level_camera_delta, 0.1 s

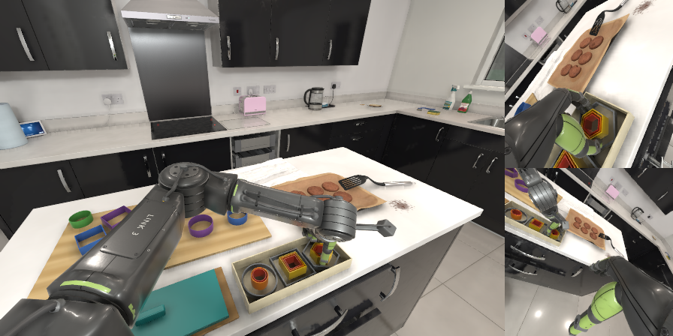R 417 241 153, 0 100 0, -16 0 99, 96, tips 15 -12 123, 21 106 124, 4 106 125, -13 107 122, -28 104 102. L 183 459 407, 0 100 1, -13 1 -99, 54, tips 15 -12 124, 24 -81 125, 7 -81 126, -10 -41 58, -22 -41 52. Base. Camera 1439, 0 46 89, 100 0 0

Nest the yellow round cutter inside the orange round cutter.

R500500500t500500500 L497486500500500500506t500503500i500498500m500497500r500501505l501502504 B500500500
